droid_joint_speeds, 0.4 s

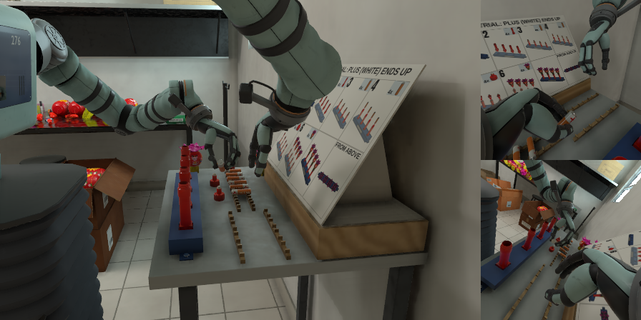R joints 111 43 -121 76 -25 59 92, 520 -70 932, -24 1 -97, 4 100 0, 30, tips 13 18 105, 18 60 105, 4 61 105. L joints 34 42 -31 120 65 -73 80, 470 74 896, -7 -56 -82, -99 16 -2, 11, tips 12 -27 104, 18 -50 105, 3 -51 105. Torso joints 229. Base. Camera 405 -629 1107, 14 95 -28, 99 -15 0

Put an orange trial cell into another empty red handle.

[0.00, 0.00, 0.00, 0.00, 0.00, 0.00, 0.00, 0.62, 0.000, 0.000, 0.000, 0.000, 0.000, 0.000, 0.000, 0.000, 0.000, -0.82, -0.60, 0.27, 0.49, -1.12, 0.41, 0.74, 1.00, 0.000, 0.000, 0.000, 0.000, 0.000, 0.000, 0.000, 0.000, 0.000, 0.000, 0.000, 0.000, 0.000]
